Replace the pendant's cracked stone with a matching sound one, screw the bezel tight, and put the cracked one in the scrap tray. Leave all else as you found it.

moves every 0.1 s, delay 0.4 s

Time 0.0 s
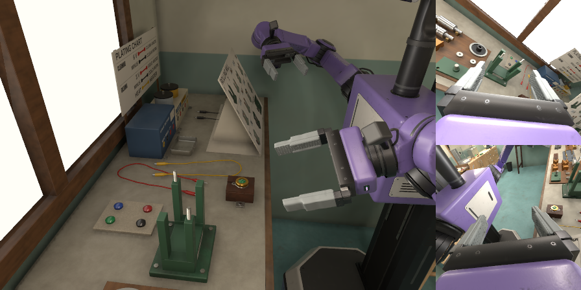C530 R558575485530535411405506470094e610581577 L527575354408537515498460591094e634609315

hold
R500498500 L500498500
R500494500e500494500 L500494500e500494500
R500487500e500488500 L500487500e500488500
R500480500e500479500 L500480500e501480500
R500473500e500474500 L500473500e499474500
R500467500e499469500 L500467500e498469499
R500464500e499467500 L500464500e497466499
R500464500e499466500 L500463500e498466499
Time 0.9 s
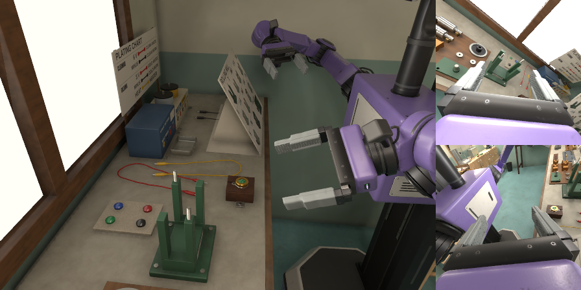C530 R558573485530534411405506470094e610579577 L527574354408537515498460591094e633607315

R500466500e500467500 L500466500e499467500
R500466500e500467500 L500466500e499467500
R500467500e500467500 L500467500e500467500
R500468500e500468500 L500468500e501467500
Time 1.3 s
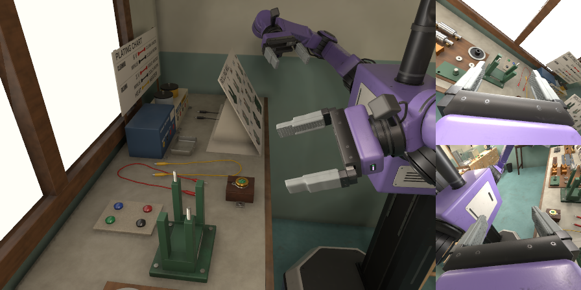C530 R558564485530535411405506470094e609571577 L527565354408537515498460592094e633599315

R500469500e500468500 L500469500e501468500
R500469500e501469500 L501470500e501469500
R500471500e500472500 L501471500e500472500
R500472500e500472500 L500472500e500473500
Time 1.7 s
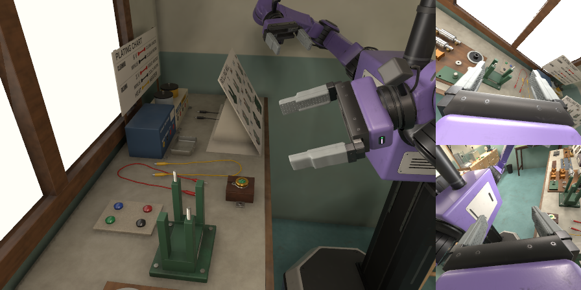C530 R558554485530535411405506470094e609561577 L527554354408537515498460592094e632589315

R500472500e500472500 L500471500e500472500
R500472500e501471500 L500471500e500471500
R500472500e500472500 L500472500e500472500
R501472500e500473500 L500473500e500473500
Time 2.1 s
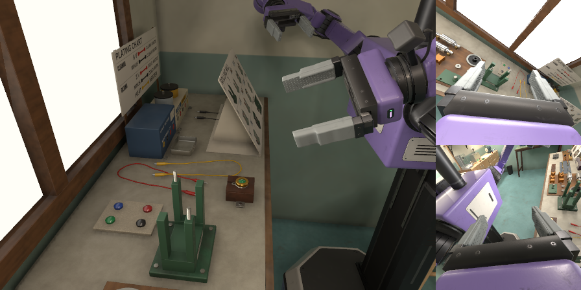C530 R558544485530535411405506470094e609551577 L527545354408537515498460592094e633579315

R500473500e500473500 L500474500e501473500
R500477500e501475501 L500477500e502475501
R500483500e501478501 L500483500e504479502
hold
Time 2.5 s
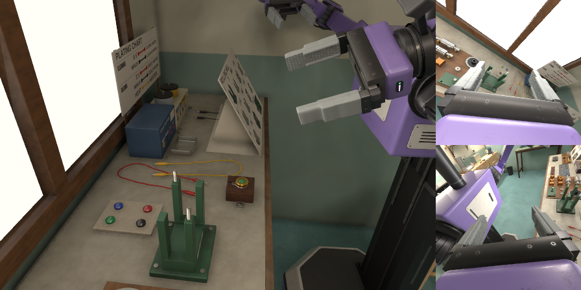C530 R558536485530535411405506470094e609543577 L527536354408537515498460592094e632571315

L500495500
hold
hold
hold
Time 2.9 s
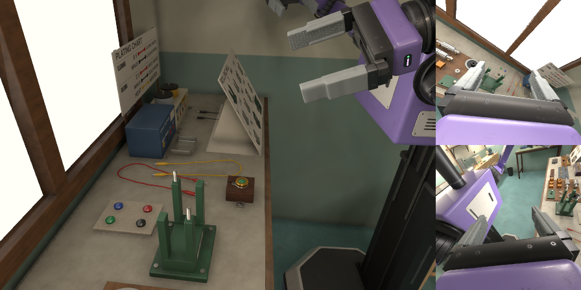C530 R558529485530535411405506470094e609535577 L527529354408537515498460592094e633563315

hold
hold
B504500502
B515500507
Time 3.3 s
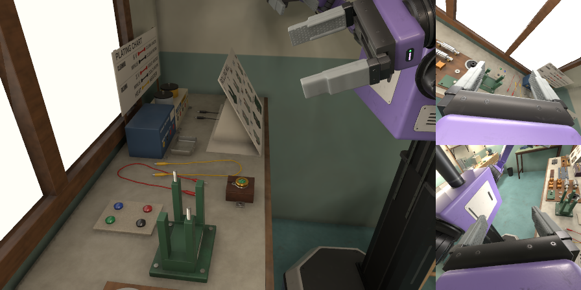C530 R558528485530535411405506470094e610533577 L527528354408537515498460591094e634561315

B530500515
B544501523
B555501529
L495502499 B562502531
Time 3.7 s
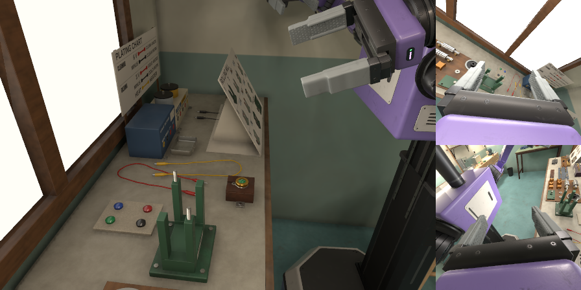C530 R558527485530535411405506470094e609533577 L527527354408537514498460591094e633561315

B565502531
B562502531
B556501527
B546501523
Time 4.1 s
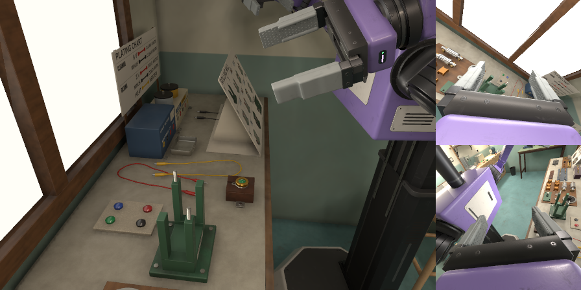C530 R536528481536535413407506464094e586533576 L514528347408537508492460591094e625561316

B533501516
L503499501 B517500509
L505498501
hold
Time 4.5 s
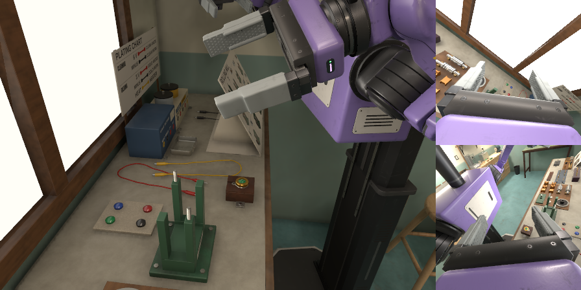C530 R509528472543534417410506456094e550533572 L497528338407538501485460590094e611561316

hold
hold
hold
hold
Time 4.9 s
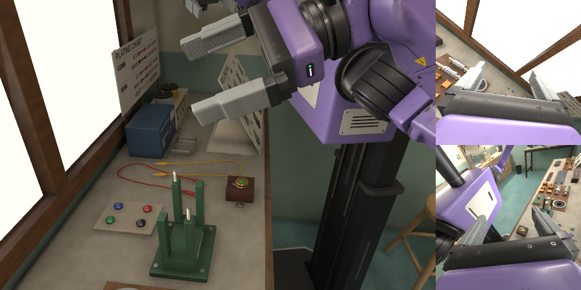C530 R502528470545534418411506454094e537533569 L494528335407537499482460590094e606561315

hold
hold
hold
hold
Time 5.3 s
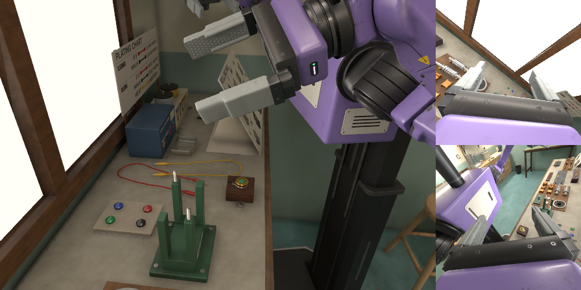C530 R502528470545534417411506454094e538533569 L494528335407537499482460590094e606561315

L498508512494504495497
L498515526487508489491
L497525544478514482500
L497532556472519478494
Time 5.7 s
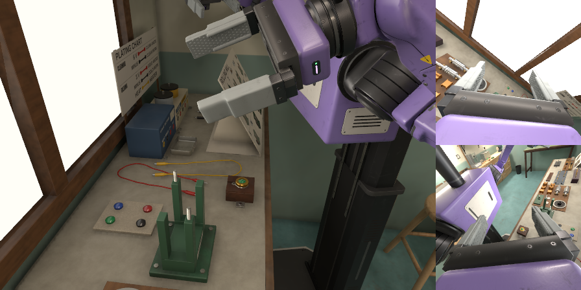C530 R503527470545535418411506454094e537533569 L494528335407537499483460590094e606561315

L496538564470524475500
L497540568469527475494
L498541569471530475500
L499540569472533476495
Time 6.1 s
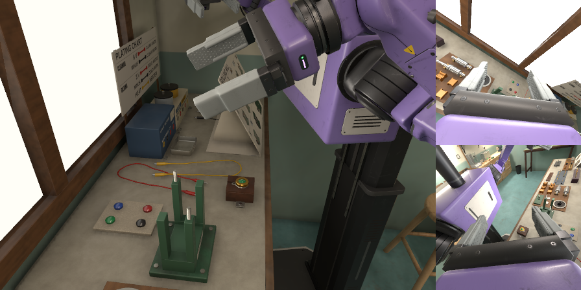C530 R503527470545535418411506454094e537533569 L494532343412547501487474596079e603558313

L500539569474535478500
L500539569476536479494
L501539569479538482500
L502539569480539484494e426476521
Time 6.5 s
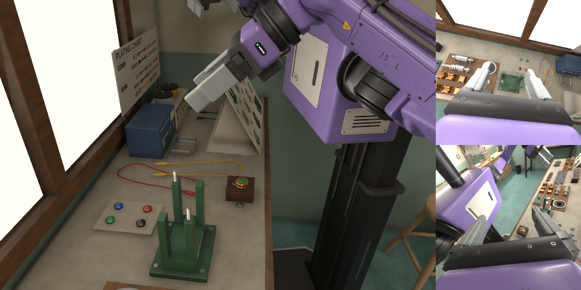C530 R503527470545535418411506454094e537533569 L493544363428569504512507599068e587546308

L504540568482540486500
L506541567483540488496
L509545563485541489500
L513550558486541490500
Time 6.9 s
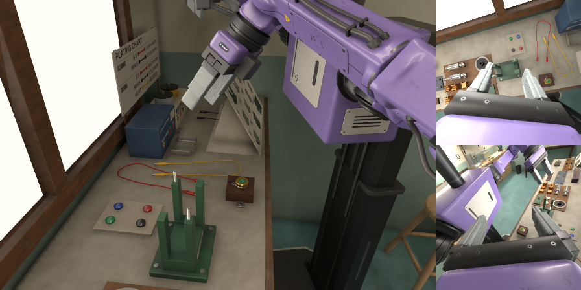C530 R503528470545535418411506454094e537533569 L492556384448585508551524583056e565534310

L518556550487541490500
L522561542487540491496
L525565533488539491500
L528567527489537491500
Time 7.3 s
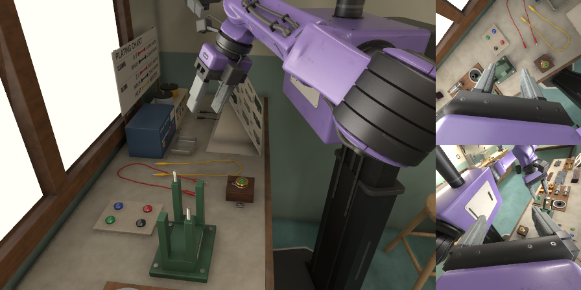C530 R503528470545535418411506454094e537533569 L494569404464593510583527549052e543529319

L531569520490535490500e471522525
L533569516491533490500
L534569512492532490500
L533568509493530490500
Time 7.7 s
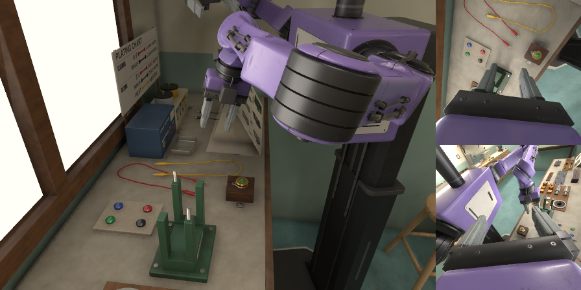C530 R503527470545535418411506454094e537533569 L500588417478597508597522507048e529529329

L531561506494527490500
L526551505496522492500
L518534503498515494500
hold
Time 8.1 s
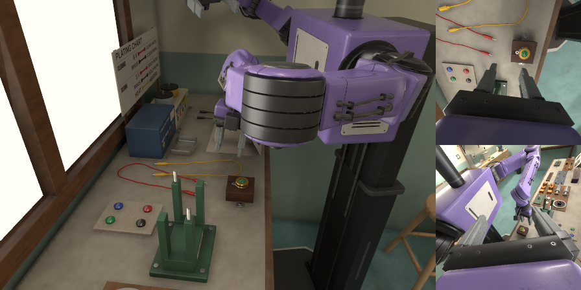C530 R503527470545535418411506454094e537533569 L510609422490599504595510470048e520536337

hold
L501502500500501500500
hold
hold
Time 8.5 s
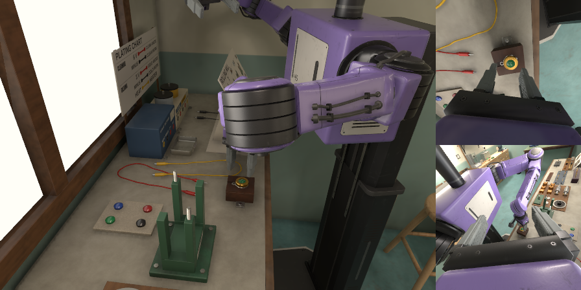C530 R503527470545535418411506454094e537533569 L518624424499600500586501449048e515543344

L500502500500511500500
L500504500500523500500
L500506500500537500500e498495504
L500508500500548500500
L501509500500555500500
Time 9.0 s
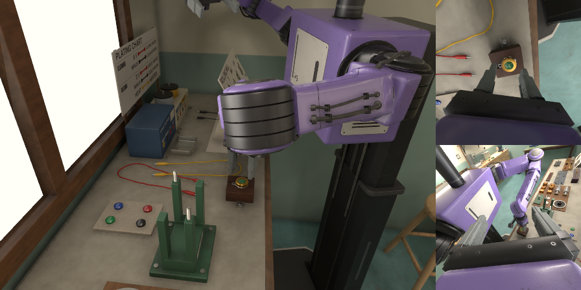C530 R503527470545535418411506454094e537533569 L518625424500600500585500448048e514543344

L501509500500558500500
L501508500500559500500
L500508500500559500500
L500507500500559500500
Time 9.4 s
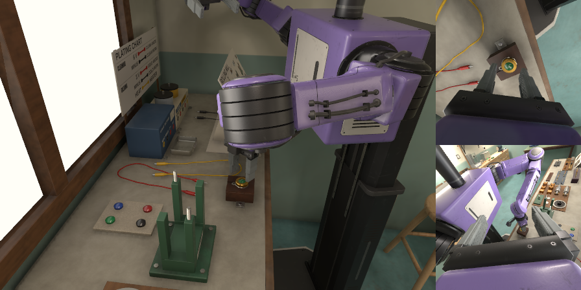C530 R503528470545535418411506454094e537533569 L518627424500600500566500425048e514542345

L500507500500560500497
L500507500500560500500e497488510
L500507500500559500500
L500506499500552500500
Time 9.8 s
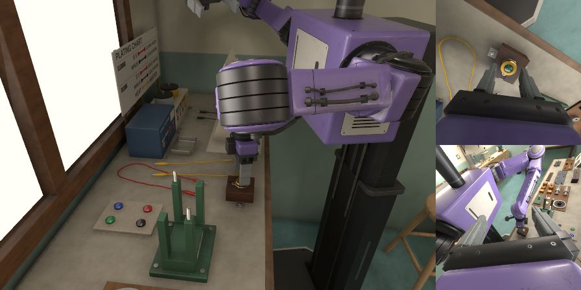C530 R503527470545535418411506454094e537533569 L518629424500600500510500401048e513538349

L500505500500544500500
L500503500500529500500
hold
L500500500500507500500
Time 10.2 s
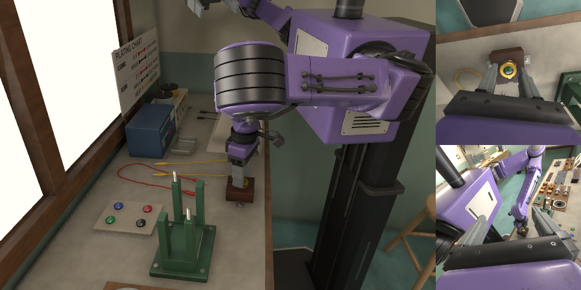C530 R503527470545535418411506454094e537533569 L518632424500600500450500414045e512534352

hold
hold
hold
L501500500500500501460
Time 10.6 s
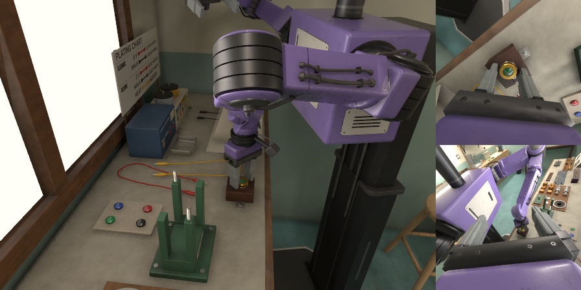C530 R503527470545535418411506454094e537533569 L518633424501600500421501439045e511531355

L501500500500500501460
L501500499500500500460
L500500499
L500500499500496500500
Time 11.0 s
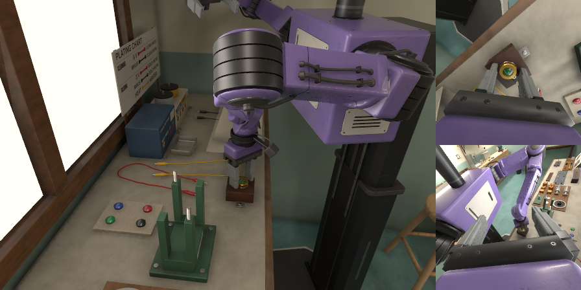C530 R503527470545535418411506454094e537533569 L518633424500600500419501441045e511531355

L500500499500477500500
L500500499500455500500
L500500499499436500500e501521487
L500500499500425500500
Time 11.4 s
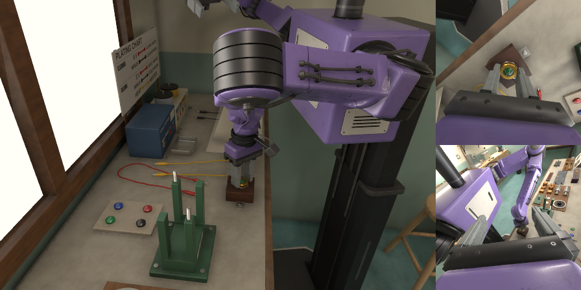C530 R503527470545534417411506454094e537533569 L518633424500600500419500441035e511531355

L500500499500421500500
L500500499500421500500
L500500499500421500500
L500500500500421500500
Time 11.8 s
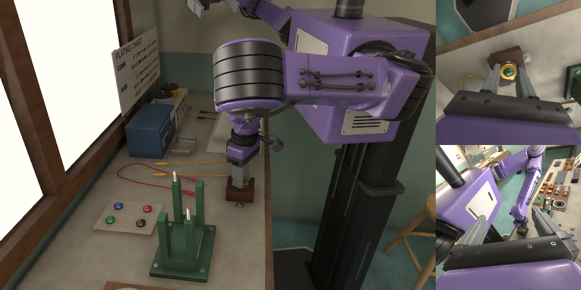C530 R503528470545534417411506454094e537533569 L518633424500600500452500412035e511534353

Re500499500 L500500500500420500500e506528488
L500500500500420500500
L500500500501420500500
L500501500501421500500
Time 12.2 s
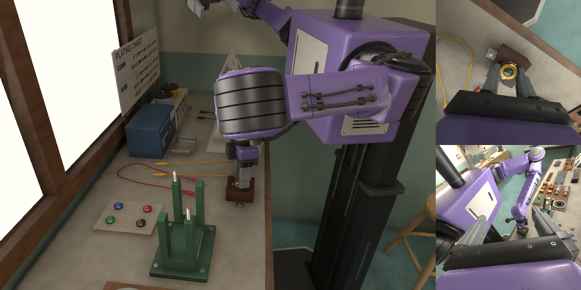C530 R503527470545535418411506454094e537534569 L518633424500600500533500405035e512541349

L500501501501421500500e509529491
L500501501500421500500
L500500501500420500500
L499500501500420500500e511531494
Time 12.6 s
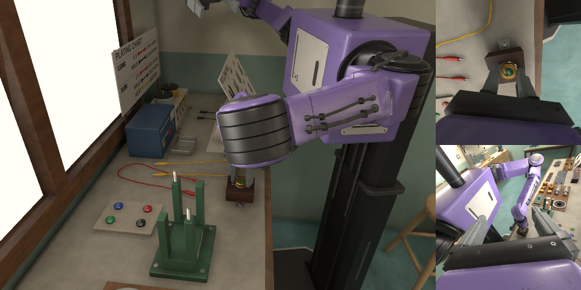C530 R503527470545535418411506454094e537533569 L519633424500600500592500461035e514549345

L499500501500420500500
L499501501500421501500
L499501501500421501500
L499501500500421501500
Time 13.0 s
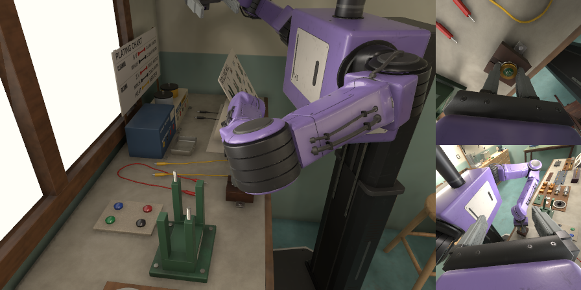C530 R503527470545535418411506454094e537533569 L519633424501600500591500542035e516558343

L499501500500420500500e515530497
L499501500500420500500
L498501500500420500500
L498501500500421501500
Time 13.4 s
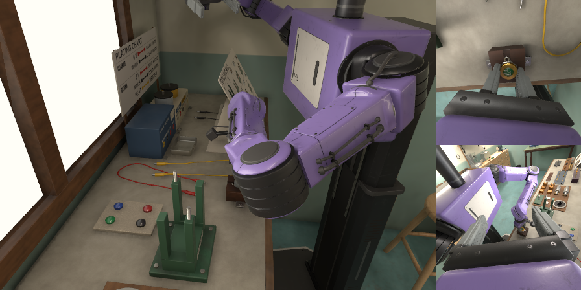C530 R503527470545535418411506454094e537533569 L519633424500600500530500596035e520567341

L499501500500421501500
L499501499500421501500
L499501499500420500500e519530504
L499501499500420500500
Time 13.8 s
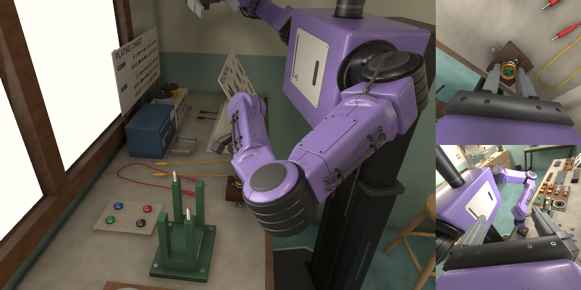C530 R503527470545535417411506454094e537533569 L519633424500600500449500586035e524575340

L499501499500421500500
L499501499500425500500
L499501499500445500500
L499501499500467500500
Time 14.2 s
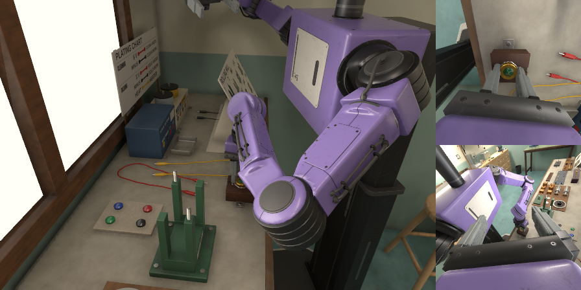C530 R503528470545534417411506454094e537533569 L519633424500600500402500520035e529583341

hold
hold
hold
hold
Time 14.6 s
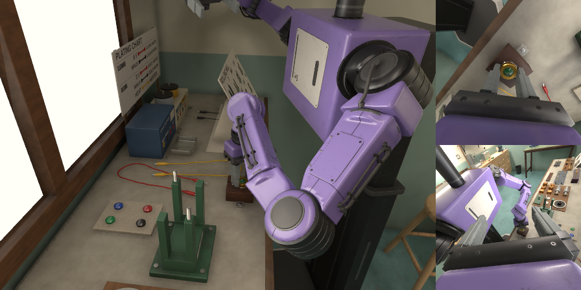C530 R503527470545534417411506454094e537533569 L519633424500600500414500449035e534591343

L500500499500500500500
hold
hold
hold
L500500499500501500514
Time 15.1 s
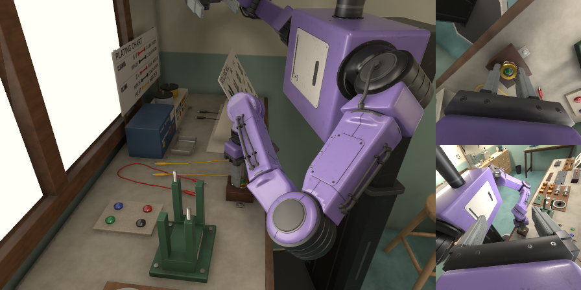C530 R503527470545534417411506454094e537533569 L519633424500600500418500443035e535593343

L500500499500501500509
L500500500
hold
L500500501500502500500
L500500501500515501500
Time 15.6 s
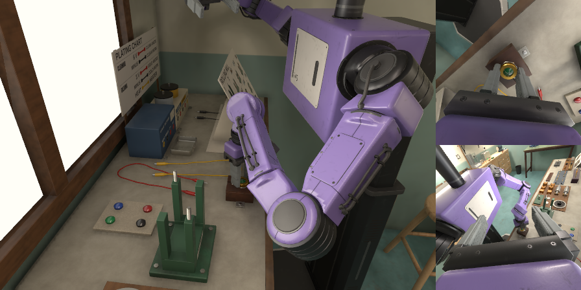C530 R503527470545534417411506454094e537533569 L519633424500600500419500442043e535593343

L500501500500533501500
L500501500500552501500
L500500500500566500500
L500500500500574500500
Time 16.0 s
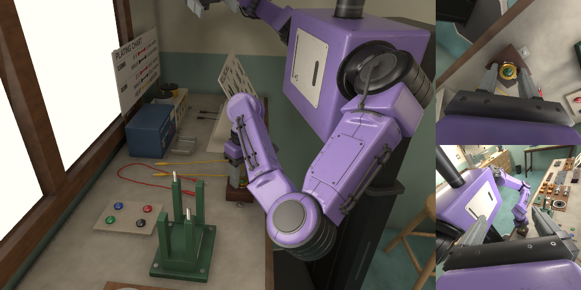C530 R503527470545535418411506454094e537533569 L518633424501600500418500443044e535593343

L500500500500578500500
L500500499500579500500
L500500499500579500500
L500499499500579500500e485473499
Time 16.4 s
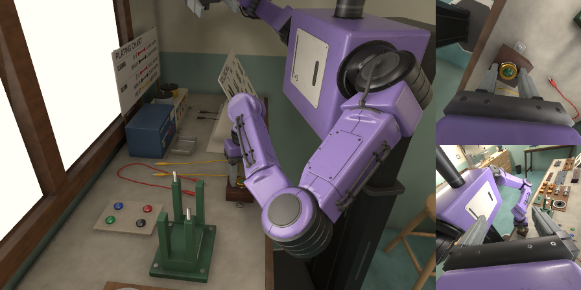C530 R503527470545535418411506454094e537533569 L518633424500600500402500482044e532588342

L500499500500579500500
L500499500500579500500
L500500500500579500500
L501500500500579500500
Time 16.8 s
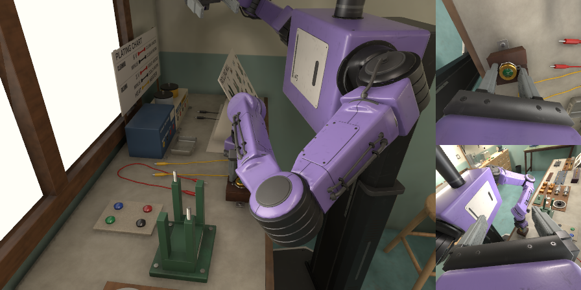C530 R503527470545535418411506454094e537533569 L518633424499600500420499560044e526580340

L500500500500579500500e488473503
L500500500500579500500
L500500500500579500500
L500500500500579500500
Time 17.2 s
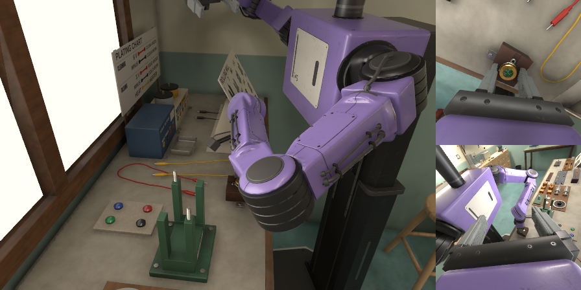C530 R503527470545535418411506454094e537533569 L518633424500600500491500600044e522571340

L500499499500579500500e491474506
L500499499500579500500
L500499499500580500500
L500500500500580500500
